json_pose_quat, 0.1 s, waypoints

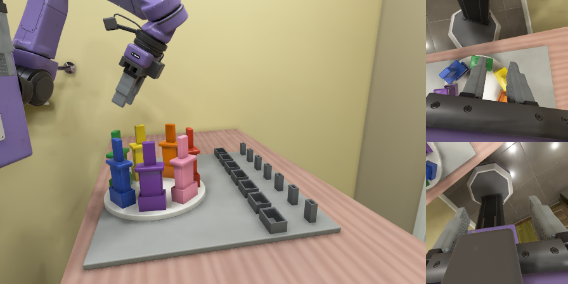R 334 -130 1177, 0 0 -100, 0 -100 0, 94. L 356 197 1105, -52 -1 -85, -3 100 1, 33. Base. Camera 646 -385 1174, -14 95 -27, 99 14 -1
{"right": {"position": [0.334, -0.130, 1.177], "rotation": [0.000, -1.000, 0.000, 0.000], "gripper": 0.094}, "left": {"position": [0.356, 0.197, 1.105], "rotation": [0.271, 0.017, -0.963, 0.001], "gripper": 0.033}, "base": [0.000, 0.000, 0.000]}

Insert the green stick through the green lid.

{"left": {"position": [0.382, 0.257, 1.121], "rotation": [0.278, 0.011, -0.960, -0.001], "gripper": 0.073}}
